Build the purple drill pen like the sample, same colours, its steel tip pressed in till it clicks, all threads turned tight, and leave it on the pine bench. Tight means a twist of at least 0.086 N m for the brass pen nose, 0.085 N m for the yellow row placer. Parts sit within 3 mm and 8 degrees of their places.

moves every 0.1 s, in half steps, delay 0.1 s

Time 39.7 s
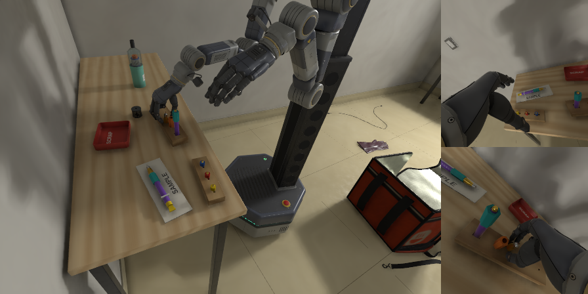C542 R458624427497600498413497451027t515526625i524567625m506568625r490540566l478538559e534581499 L509570380465594500566524571096t515512623i521394624m504394625r487393622l472396602e581590428

hold
hold
Rt500507499i500496500m500495500
hold
Ri500496500m500495500
Rt500503500i500495500m500495500
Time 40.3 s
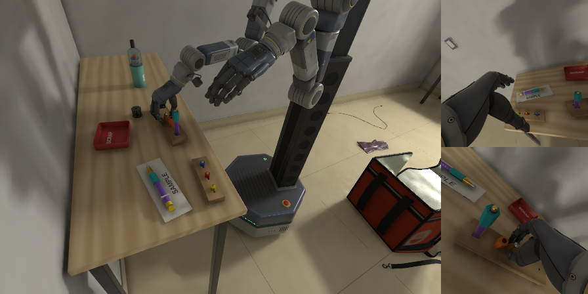C542 R457624427497600498413497451017t516531624i524564625m506563625r490540566l478538559e534581499 L509570380465594500566524571096t515512623i521394624m504394625r487393622l472396602e581590428

Rt499503500m500495500
Ri500495500m500495500
Rt500501500i500495500m500495500
Ri500499500m500499500
Rt501507498i499498499m500497498r500500499l501501500
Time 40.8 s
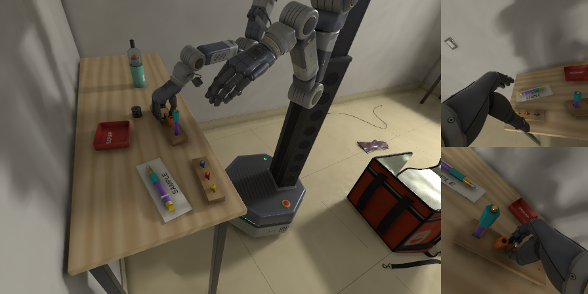C542 R457624427497600498413497451011t515532625i524558626m506558626r490540566l478538559e534581499 L509570380465594500566524571096t515512623i521394624m504394625r487393622l472396602e581590428

Rt501514496i499496498m500496497r500500497l501501498
Rt501517494i499494497m500493496
Rt501515495i499493497r500500497l501500497
R503484501i498492497r500500497
R503458501500498500500i498492498m499492497l501500498
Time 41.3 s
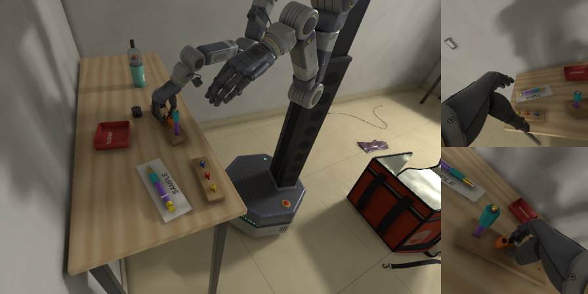C542 R457624427497600498413497451008t515535624i524559625m507558625r490540562l479539556e534581499 L509570380465594500566524571096t515512623i521394624m504394625r487393622l472396602e581590428

R501428502500494500500r500500497l500500498
R501408502500492500500l500500498
R508402492500490500500
R519406479500486500500m500493497r500501497l500501498
R534430459500482500500e495480467
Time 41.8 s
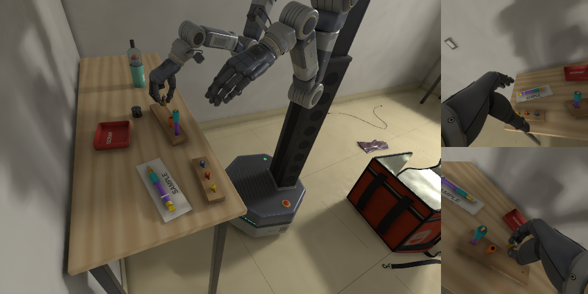C542 R459600425497600498417497444008t515535624i524559625m506557625r490540559l479540553e531578495 L509570380465594500566525571096t515512623i521394624m504394625r487393622l472396602e581590428

R551466436500478500500
R552492434500480500500r500501499l500501499
R539502450500484500500
R525504472500490500500
R513500485r499501499l500501499
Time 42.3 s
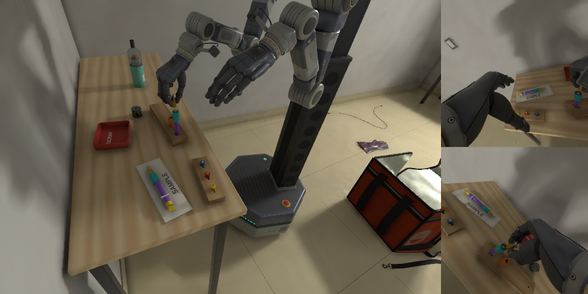C542 R470597410497600498427497432008t516535624i524559625m507557625r490541557l478541552e532575489 L509570380465594500566524571096t515512623i521394624m504394625r487393622l472396602e581589428

R505498496498498501500
R503498501
hold
hold
R499502503
R499506503
